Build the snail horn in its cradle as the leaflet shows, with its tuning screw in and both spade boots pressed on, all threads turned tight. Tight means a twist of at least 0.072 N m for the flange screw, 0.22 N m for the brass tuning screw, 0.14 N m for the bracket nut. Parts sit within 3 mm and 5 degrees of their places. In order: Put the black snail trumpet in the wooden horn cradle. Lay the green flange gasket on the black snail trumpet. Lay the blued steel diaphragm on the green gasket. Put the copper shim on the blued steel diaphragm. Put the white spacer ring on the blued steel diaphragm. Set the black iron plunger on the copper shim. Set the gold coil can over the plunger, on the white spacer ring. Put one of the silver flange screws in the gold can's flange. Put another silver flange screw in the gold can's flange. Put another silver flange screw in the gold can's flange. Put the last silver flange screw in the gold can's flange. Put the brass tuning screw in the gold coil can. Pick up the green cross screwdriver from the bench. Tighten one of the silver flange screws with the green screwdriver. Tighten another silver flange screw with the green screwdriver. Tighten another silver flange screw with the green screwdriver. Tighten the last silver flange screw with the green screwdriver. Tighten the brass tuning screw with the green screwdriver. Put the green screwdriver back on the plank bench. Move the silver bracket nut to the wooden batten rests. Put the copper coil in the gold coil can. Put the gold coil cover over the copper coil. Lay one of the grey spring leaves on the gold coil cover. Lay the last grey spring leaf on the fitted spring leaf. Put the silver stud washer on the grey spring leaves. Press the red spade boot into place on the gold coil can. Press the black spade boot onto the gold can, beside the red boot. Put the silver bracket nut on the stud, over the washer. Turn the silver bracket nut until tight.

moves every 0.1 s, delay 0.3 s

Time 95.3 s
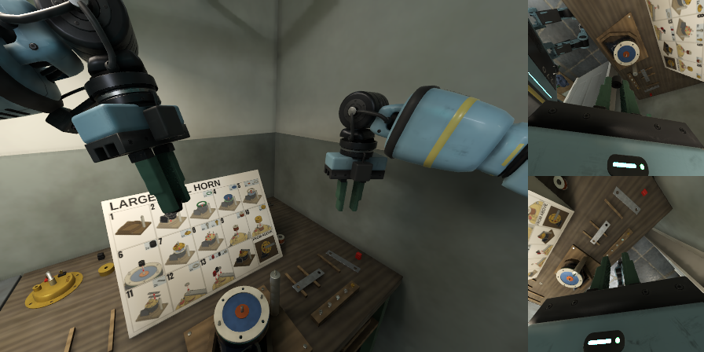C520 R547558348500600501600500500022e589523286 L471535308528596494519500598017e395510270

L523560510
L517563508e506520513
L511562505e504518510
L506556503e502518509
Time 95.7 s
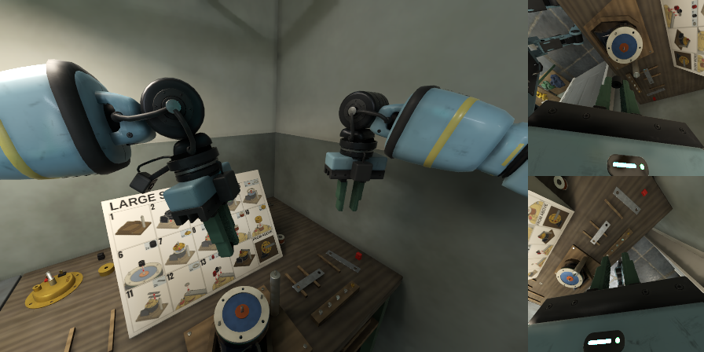C520 R547558348500600501600500500022e589523286 L487561313529596494519500598017e404519281

L503547501
L501531500
L499517500
hold
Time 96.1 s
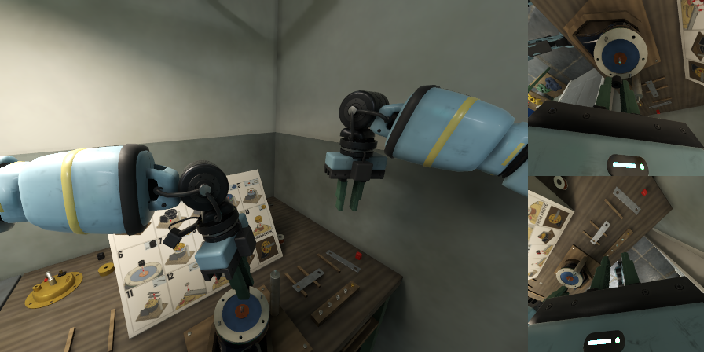C520 R547558348500600501600500500022e589523286 L491583315529596495519500598017e406525284

L500501500
hold
hold
L499500501
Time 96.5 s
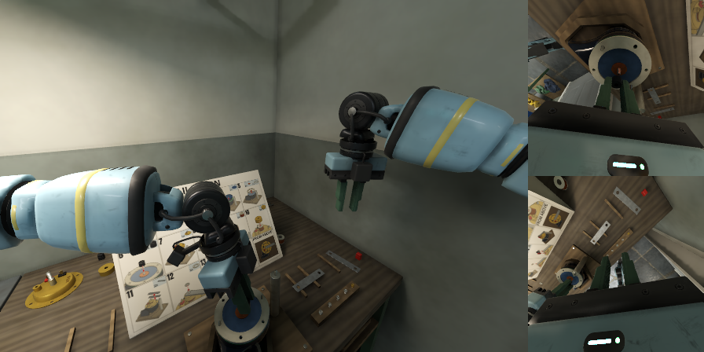C520 R547559348500600501600500500022e589523286 L491590315529596495519500598017e406529286

L497500501
L496500502500499499500
L495500502
L495501502
L497503501
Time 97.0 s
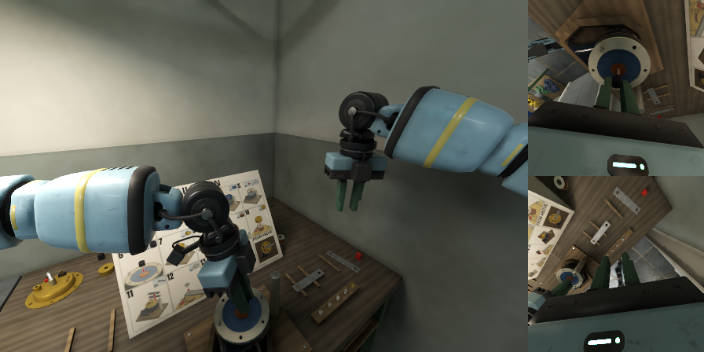C520 R547559348500600501600500500022e589523286 L490590315529596495519500598017e405529285

L499505500
L500506500
L500506500
L500505500
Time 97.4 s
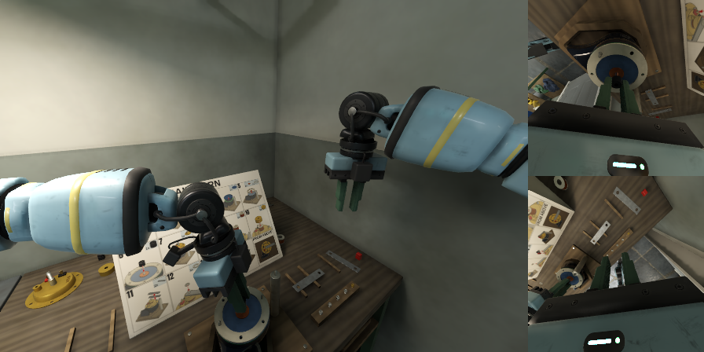C520 R547559348500600501600500500022e589523286 L489591316530595495518500598017e404530285

L500505500
L500506500
L500505500
L500503500
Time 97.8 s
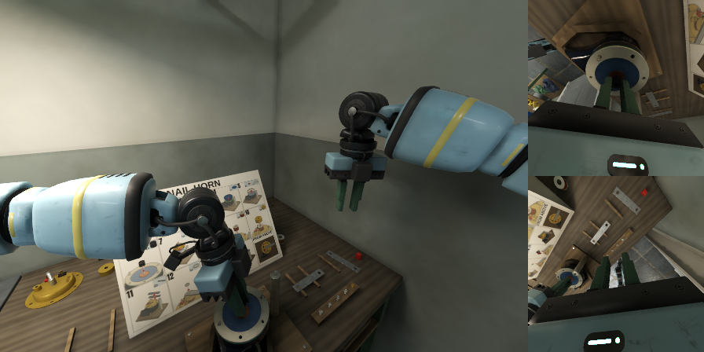C520 R547559348500600501600500500022e589523286 L489593316530595495518500598017e404531285

hold
L500500500
hold
hold
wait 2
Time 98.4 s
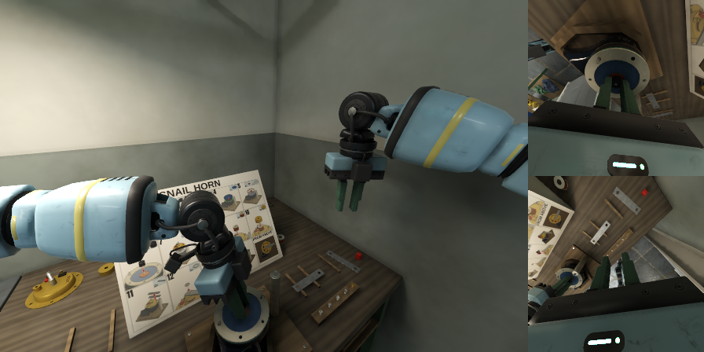C520 R547559348500600501600500500022e589523286 L489595315530595495518500598017e404532286

hold
hold
L500500500500500500510
L500499500500500500508
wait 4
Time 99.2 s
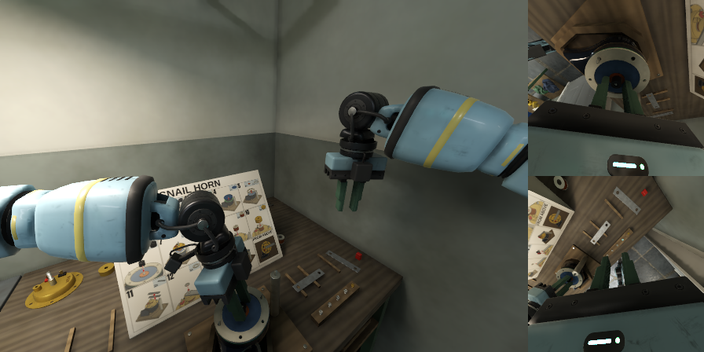C520 R547559348500600501600500500022e589523286 L489595315529595495518500598025e404532286

L499491500500501500500
L495481498500506501500
L478476492501521502500
L460477485501536503500
L446482484501544503500
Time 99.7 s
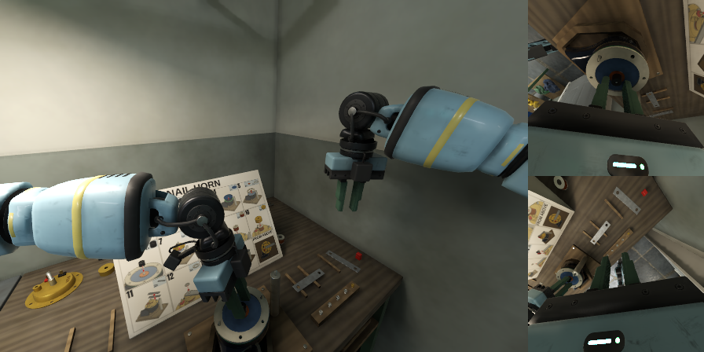C520 R547559348500600501600500500022e589523286 L488592315529595495520500598025e403531285

L440488486502547503500
L437492489502548502500
L436494492502548502500e471505480
L435496496503548502500
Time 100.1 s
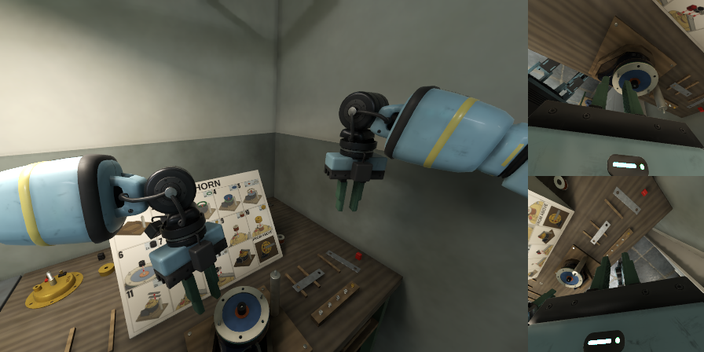C520 R547559348500600501600500500022e589523286 L470583310519597484567499575025e395531281

L436497500503547501500
L437499504503546501500
L439500507503545500500
L442501510503544499500e478508476
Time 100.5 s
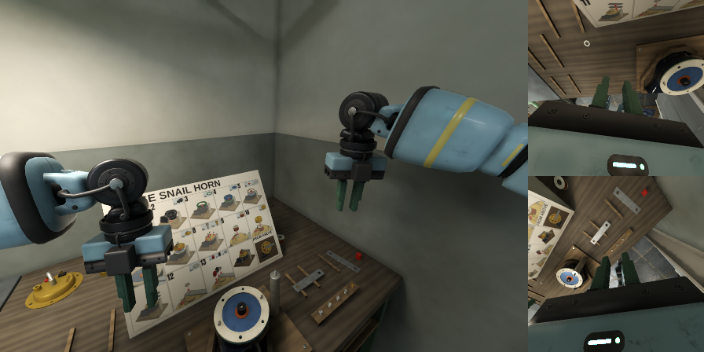C520 R547559348500600501600500500022e589523286 L443580307504598480599499513025e382534272

L445502512503542499500e481506477
L448502514503541499500
L449503517502541498500
L451504519501540498500
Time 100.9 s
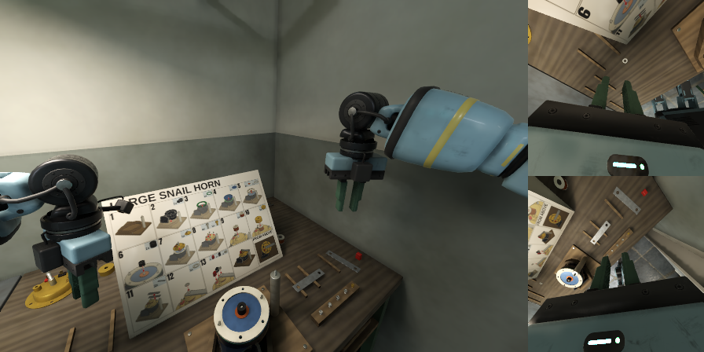C520 R547559348500600501600500500022e589523286 L417580310493599487586499449025e371538261

L452505521501540498500
L455506522501540497500
L457507523501539497500
L459508524500539497500e501502502
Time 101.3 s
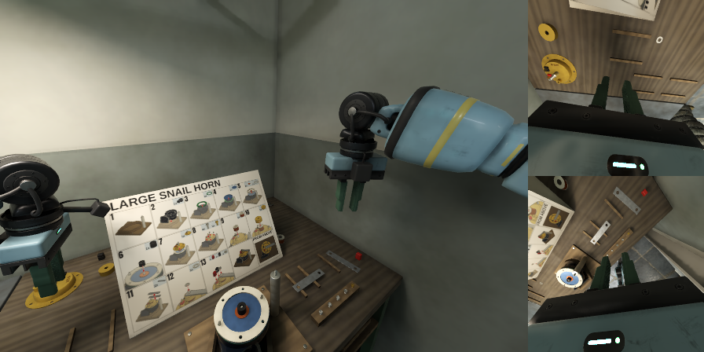C520 R547559348500600501600500500022e589523286 L395582317491599495542499409025e365542254

L460510527500539497500e505499509
L462512528500538497500
L466516527499537498500
L470521527499537498500
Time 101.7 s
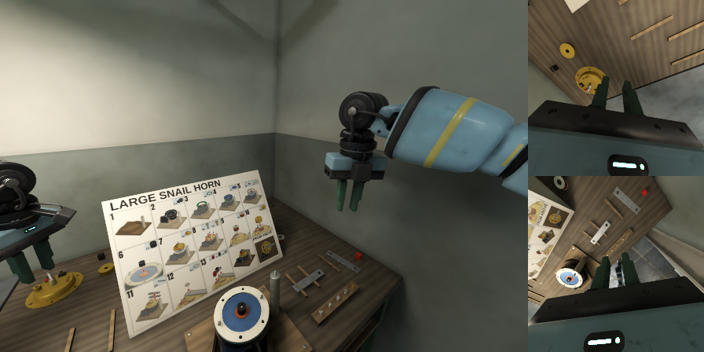C520 R547559348500600501600500500022e589523286 L376585327495600500485499401025e364544252

L477524523499534498500
L486523515499526498500
L495517508499517499500
L499508504500508500500
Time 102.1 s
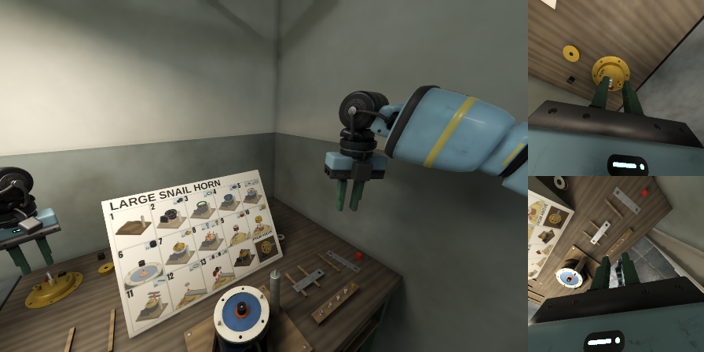C520 R547558348500600501600500500022e589523286 L361592338499600501436500423025e369546260

L500502501
hold
hold
L496506505
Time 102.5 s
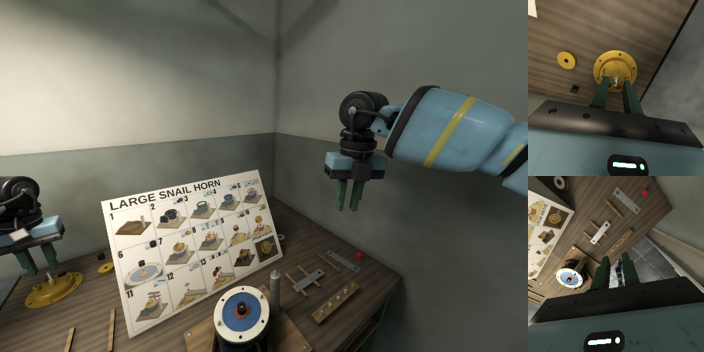C520 R547558348500600501600500500022e589523286 L359598341500600500421500438025e373548266

L493512508
L495516507
L498515503500501501500
L500512500
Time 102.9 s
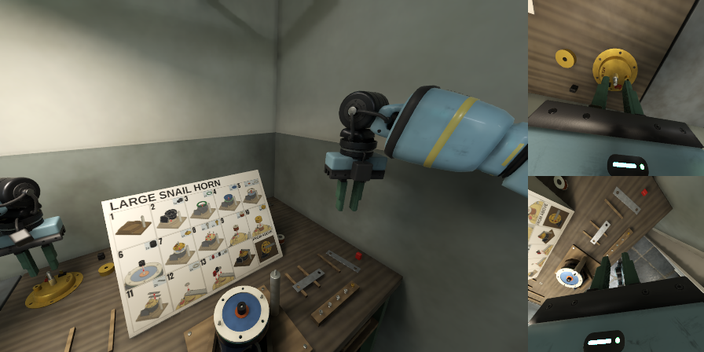C520 R547558348500600501600500500022e589523286 L357600342500600500421500438025e373549267

L500508499500500500500
L500504500
L500502500
hold
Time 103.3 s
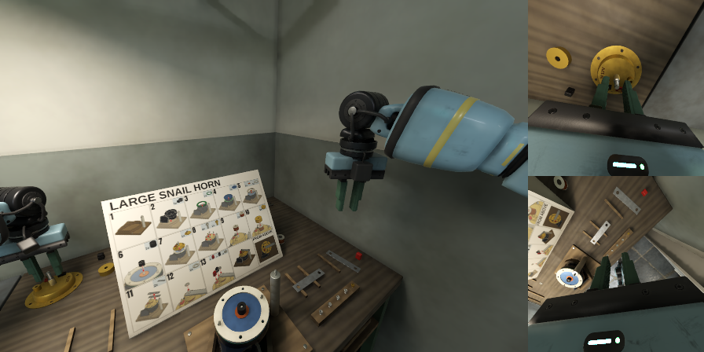C520 R547558348500600501600500500022e589523286 L356606344499600500421499439025e375552269

L500500500500500500475
hold
hold
hold
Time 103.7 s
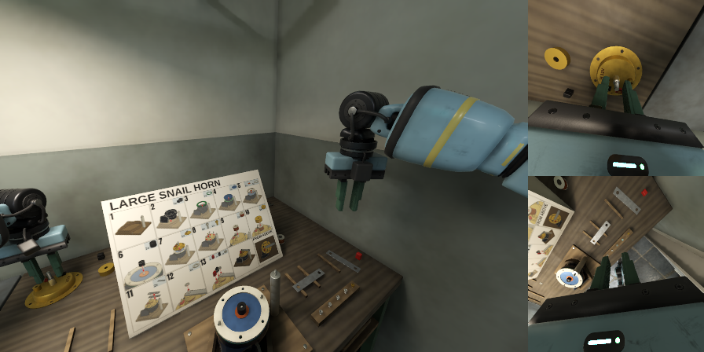C520 R547558348500600501600500500022e589523286 L356606344500600500421500439025e375552269

hold
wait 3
L500489499500498500500
L503477497500496500500
L512467488500491500500
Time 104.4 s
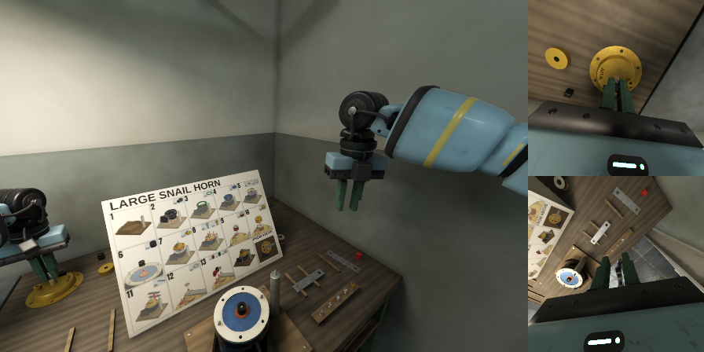C520 R547558348500600501600500500022e589523286 L357606344500600500421500439007e375552269

L521463478500486501500
L529466471500483500500
L537473467500482499500
L543479466500482500500e484493472
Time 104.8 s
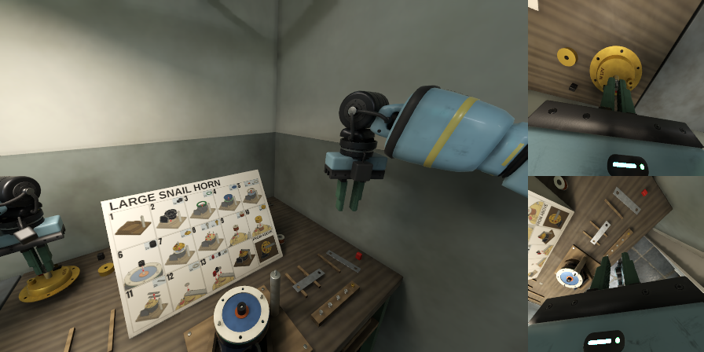C520 R547559348500600500600500500022e589523286 L360596340500600500427500431007e373549266

L549482466500482500500e488493477
L552486467500481499500
L554489469500481499500
L556490473500481499500
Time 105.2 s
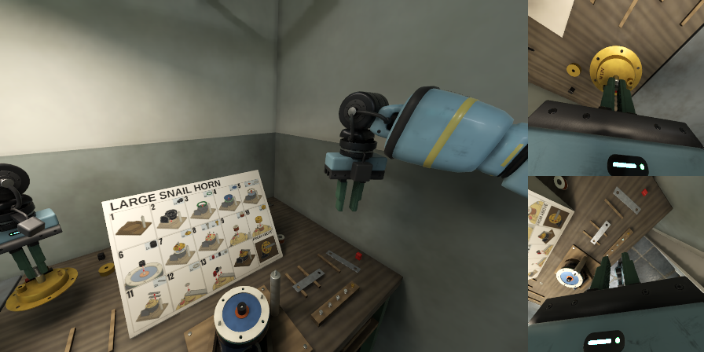C520 R547559348500600501600500500022e589523286 L377586326499600500448500415007e364545253

L557492476499481499500
L556493480499482499500e508490512
L553495483500483499500
L554495486500483499500
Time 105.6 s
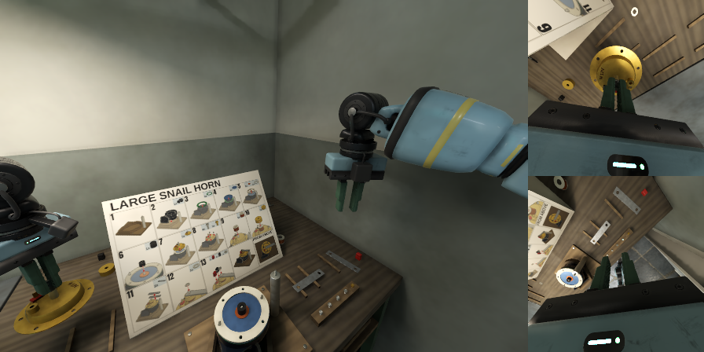C520 R547559348500600500600500500022e589523286 L400581314500600500474500404007e362544249

L557496489500483500500
L561497491500482500500e526484531
L563497494500481499500e530483532
L563497497500481499500e538483535
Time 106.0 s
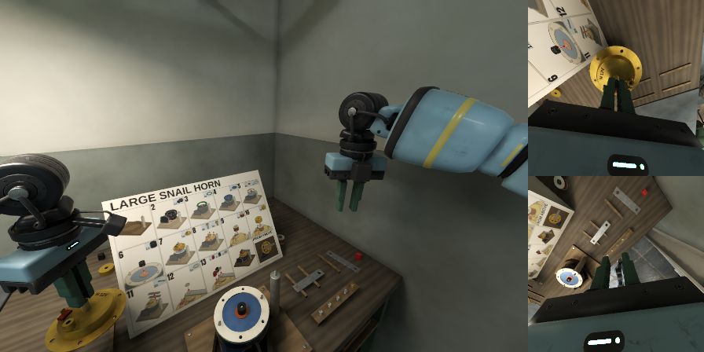C520 R547559348500600501600500500022e589523286 L423579307500600500499500400007e366540255

L564497501500481500500e543485536
L562498505500481500500e547485533
L562499508500481499500e551487530
L556500510501482499500
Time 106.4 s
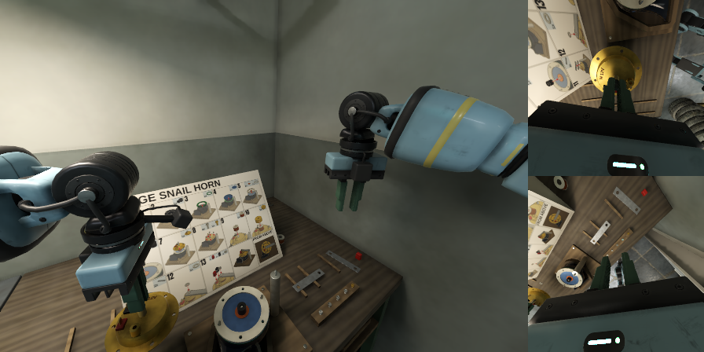C520 R547559348500600501600500500022e589523286 L450578305500600500527500404007e380533270

L546502511501485500500
L529505509500490500500
L512508504
L502506501
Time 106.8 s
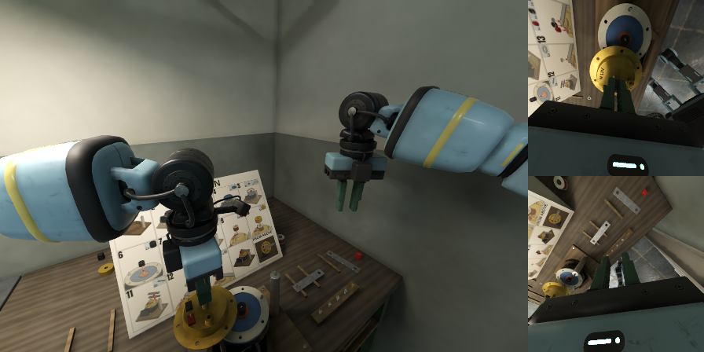C520 R547559348500600500600500500022e589523286 L475577309500600500552500415007e400528283

L499502500
L499500500
hold
hold
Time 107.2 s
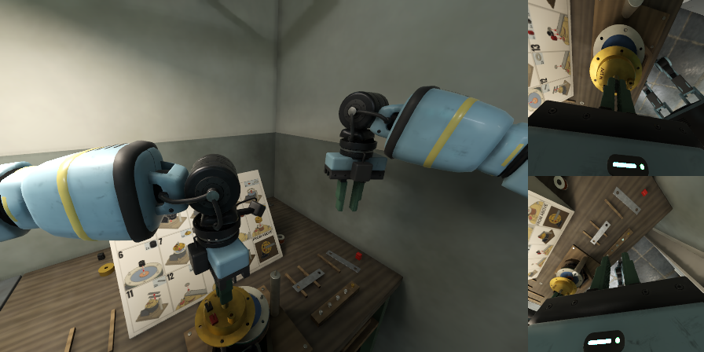C520 R547559348500600501600500500022e589523286 L481580311500600500557500418007e408528286

L504500503
L510500508
L515501511
L516501511500500499500
L512502508
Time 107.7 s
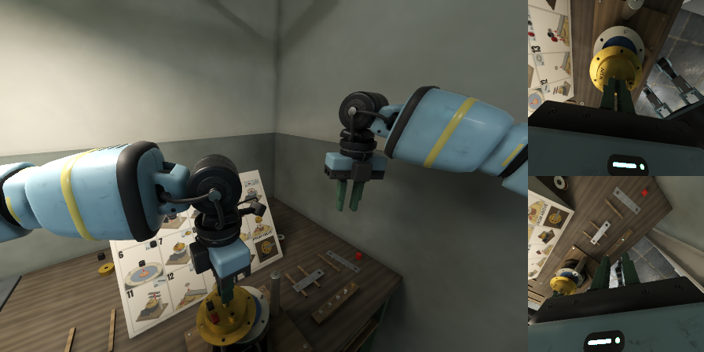C520 R547559348500600501600500500022e589523286 L482580312500600499557500418007e409528287

L505503503
hold
L500501500
L500500500
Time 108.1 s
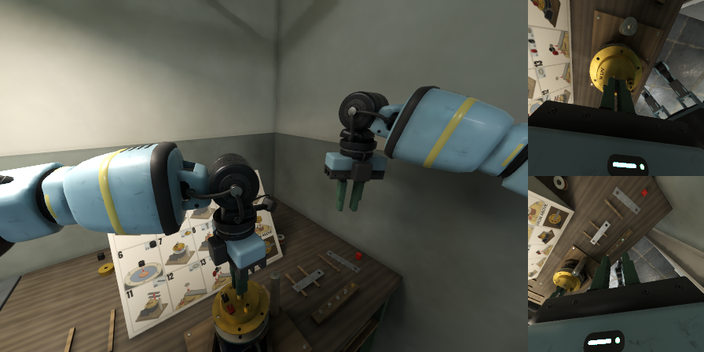C520 R547559348500600501600500500022e589523286 L487581316501600499557499418007e415529289

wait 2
L500501500
L500503500
L500505500501500501500
L500506500
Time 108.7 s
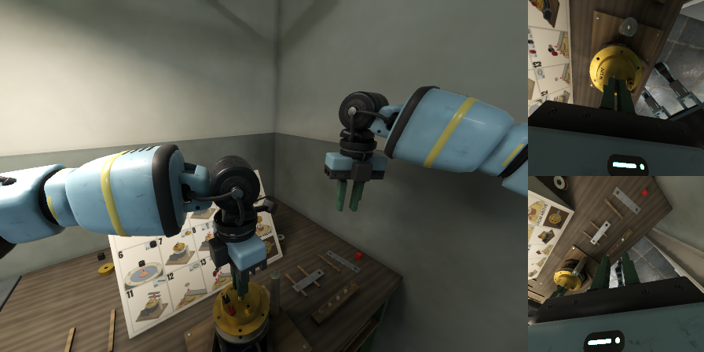C520 R547559348500600501600500500022e589523286 L488582316501600500557499418007e415530289

L500506500500500500500
L500505500
L500505500
L500504500
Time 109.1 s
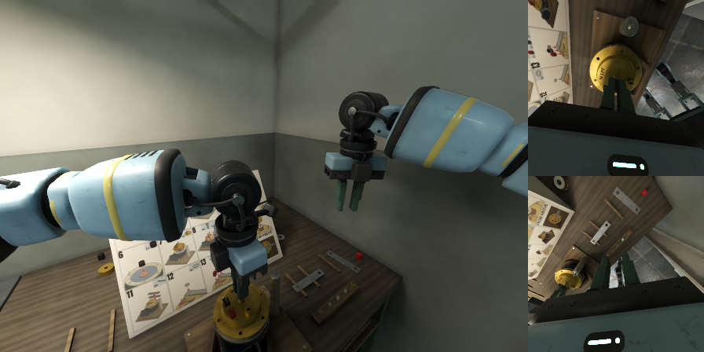C520 R547559348500600501600500500022e589523286 L488584316500600500557500418007e415530289

L500503500
L500499500
hold
hold
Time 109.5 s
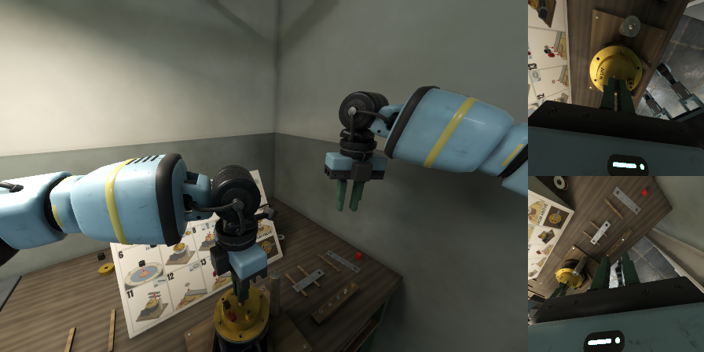C520 R547559348500600501600500500022e589523286 L488586316500600500557500418007e415532290

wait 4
L500500500500500500510
hold
hold
hold
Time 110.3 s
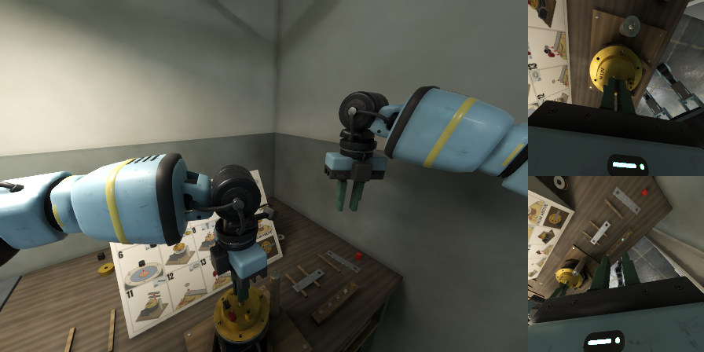C520 R547559348500600501600500500022e589523286 L488585316500600500557500418007e415532290

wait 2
L500491500
L499482502
L493477512
L485479523
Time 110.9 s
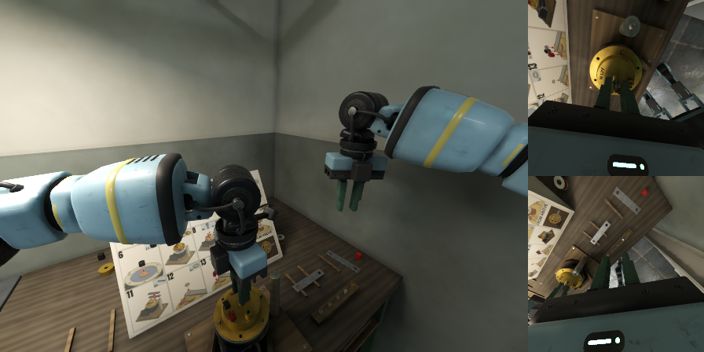C520 R547559348500600501600500500022e589523286 L487585316500600500557500418017e415532290

L480495531
L479513531
L486522522
L494520510
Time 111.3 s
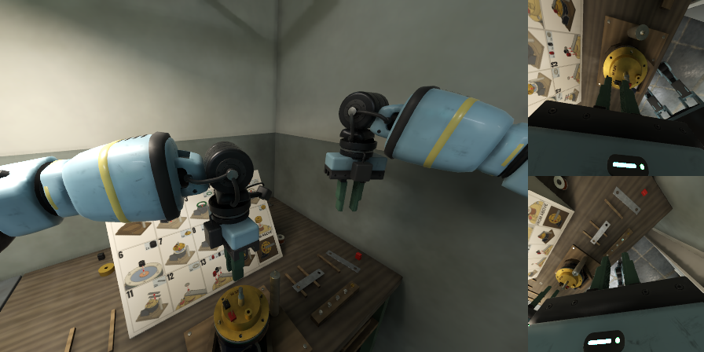C520 R547559348500600501600500500022e589523286 L483576322501600500557500418017e414529289

L499512502
hold
L500500500
hold
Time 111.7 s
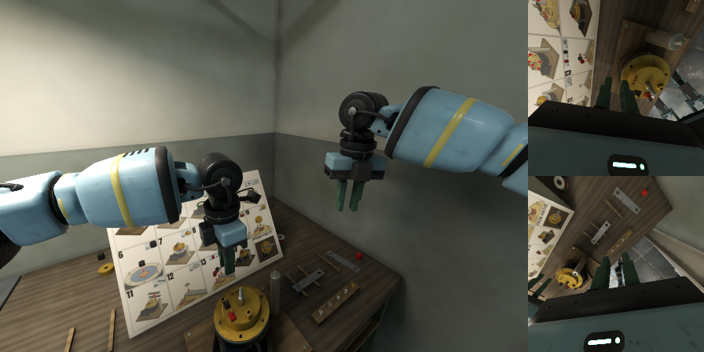C520 R547559348500600501600500500022e589523286 L478584330500600500557500418017e413534289

hold
B498504504
B493511510
B488519517
B484526522
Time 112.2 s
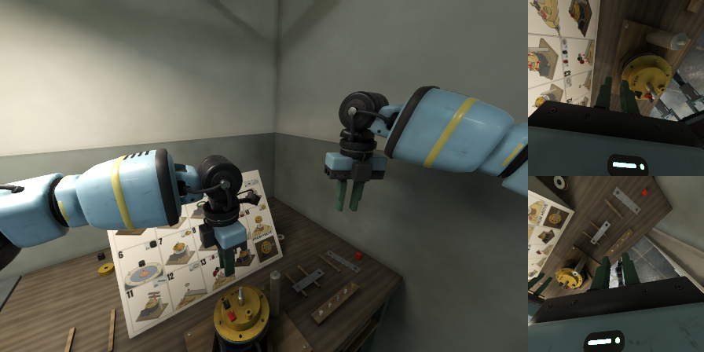C520 R547559348500600501600500500022e589523286 L478585330500600500557500418017e413534290

B482530526
B481531528
B481530527
B482528525
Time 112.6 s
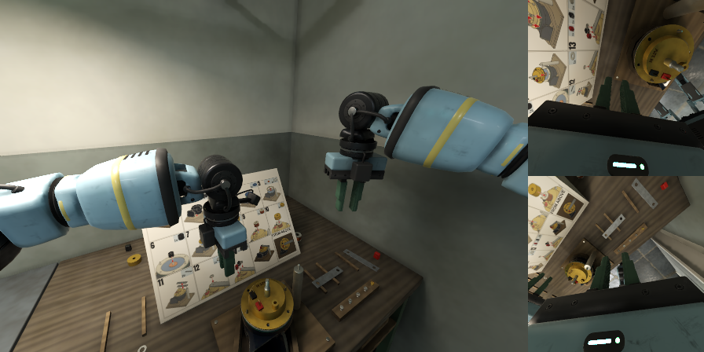C520 R547559348500600500600500500022e592523286 L478585330500600500557500418017e415534291

B485524521
B489518516
B494511510
hold
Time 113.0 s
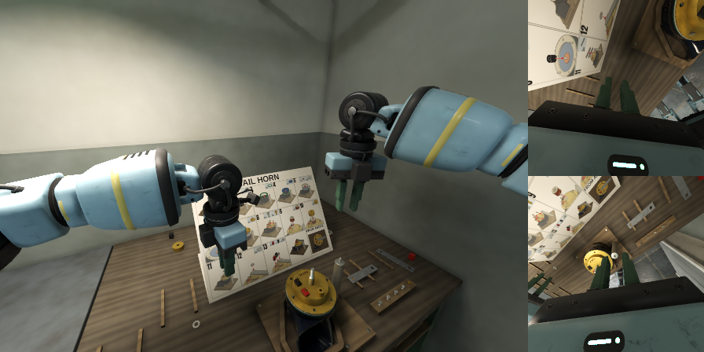C520 R547559348500600501600500500022e592523286 L478585330501600500557500418017e415534291

hold
hold
hold
hold
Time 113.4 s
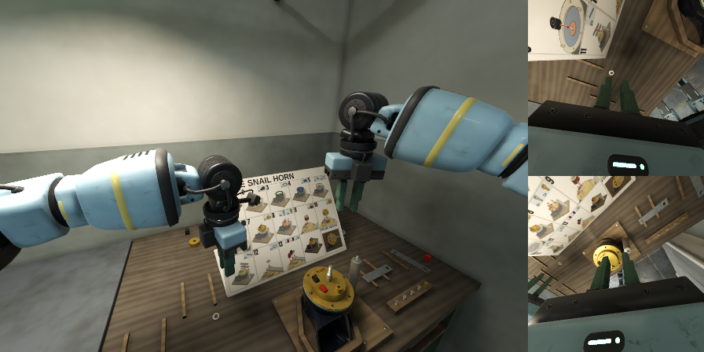C520 R547559348500600501600500500022e589523286 L478585330501600500557500418017e412534290

hold
hold
R510509496
R521518490500501500500
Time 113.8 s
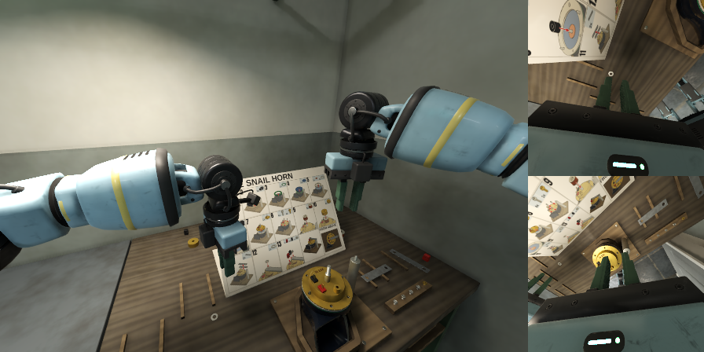C520 R547559348500600501600500500022e589523286 L478585330500600500557500418017e413534290

R532527486500502500500
R538533484500503500500
R540539482
R538541483500502500500
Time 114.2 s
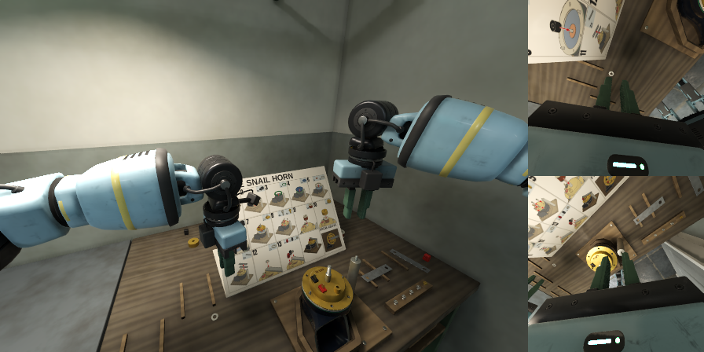C520 R553564345500600501600500499022e595525284 L478585330500600500557500418017e413534290

R535545484499502500500
R531547486499502500500
R524547489500502500500e520518486
R516544493500502500500
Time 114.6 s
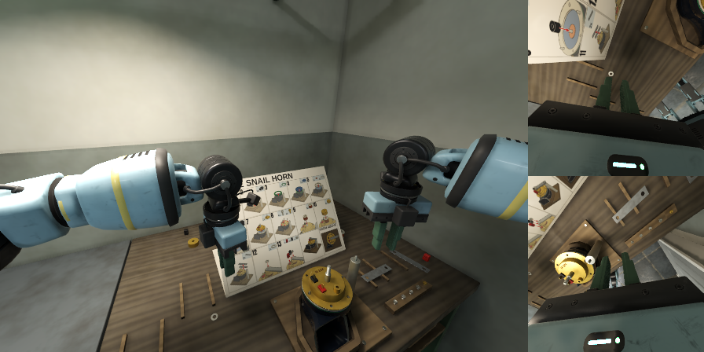C520 R570581338500600501600500495022e613534276 L478585330500600500557500418017e412534290

R509534496500502500500
R504524498
R501512500
hold
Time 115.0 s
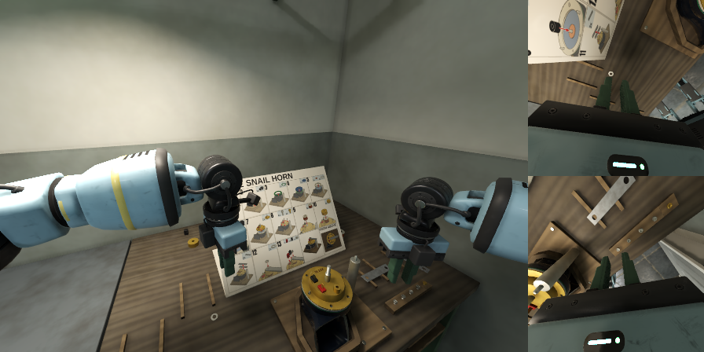C520 R579601334500600500600500492022e622542270 L478585330500600500557500418017e412534290

hold
hold
hold
R499508499
R499516497
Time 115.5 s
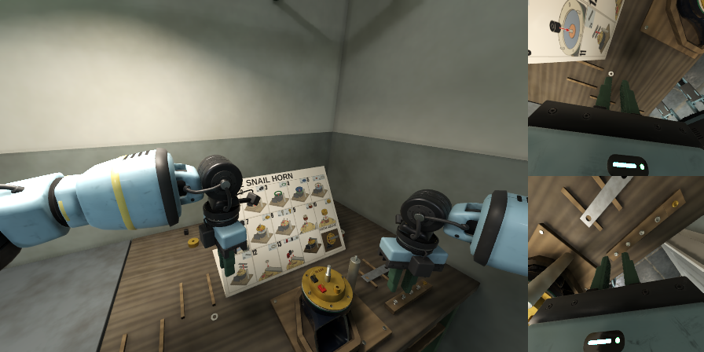C520 R580605333500600500600500492022e623545270 L478585330500600500557500418017e412534290

R499519498
R500517499500501501500
R500512500
R500507500500500500500
R500503500
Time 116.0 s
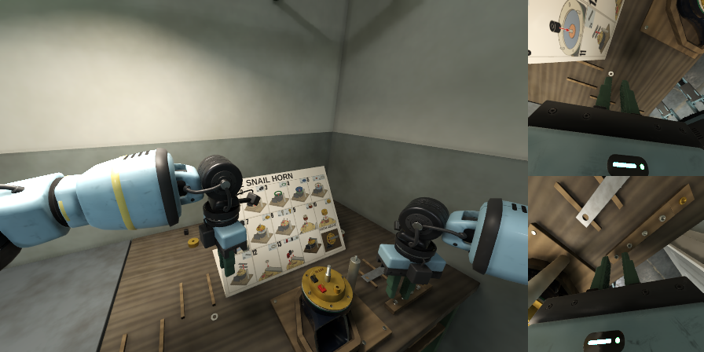C520 R580610333500600500600500492022e623547270 L478585330500600500557500418017e412534290

hold
hold
R500500500500500500485
hold
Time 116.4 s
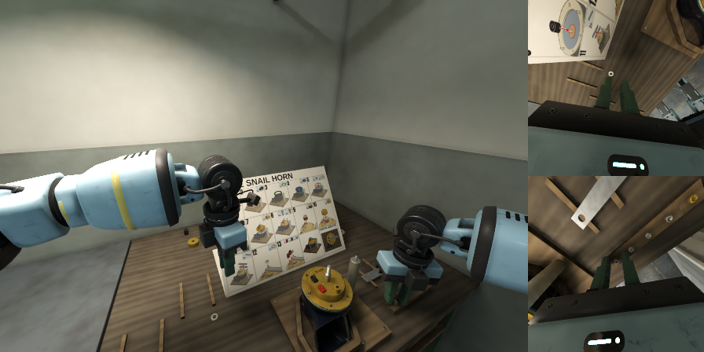C520 R579614333500600500600500491022e624549270 L478585330500600500557500418017e412534290

hold
hold
hold
R499500500500500500497
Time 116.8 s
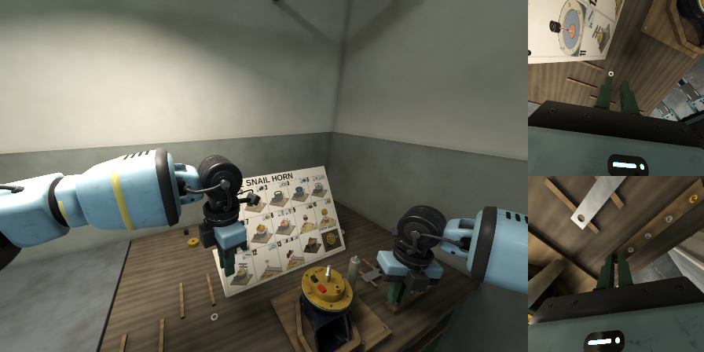C520 R579614333500600500600500491008e624549270 L478585330500600500557500418017e412534290

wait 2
R500491500
R500480501
R496468506e495485504
R491462513e487481510
R478463525
R465470533
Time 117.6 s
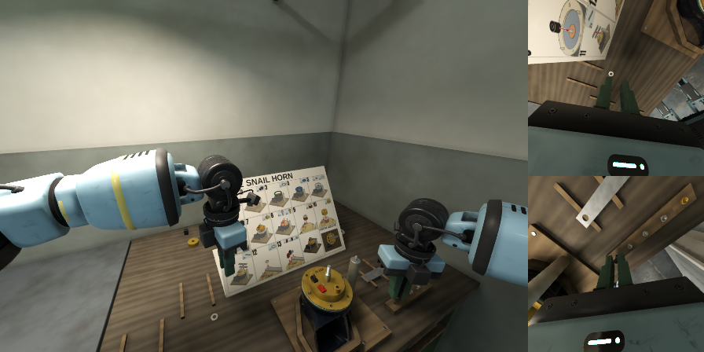C520 R579609333500600500600500491008e623547270 L478585330500600500557500418017e412534290

R453477530
R445483521
R441488506
R441491493500500500500
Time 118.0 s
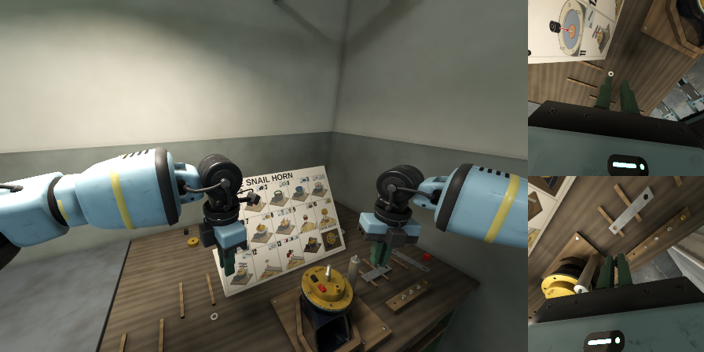C520 R568593344500600500600500491008e613540278 L478584330500600500557500418017e412534289

R451495484
R464499482e486493505
R481504488
R494507496
